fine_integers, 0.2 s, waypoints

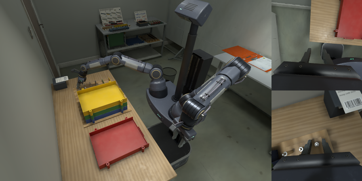R 666 -597 59, 48 -10 -87, -21 -98 0, 36. L 301 379 281, 14 0 -99, -1 -100 0, 40. Base. Camera 680 663 977, -34 -68 -65, -90 44 0
66609,-59708,5879,29703,-3217,7852,3585,30061,37904,28119,31320,-98,2161,3985,0,0,0

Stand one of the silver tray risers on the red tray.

66599,-59661,4900,29689,-3220,7873,3585,30045,37916,28121,31317,-97,2160,3985,-21,-8,2
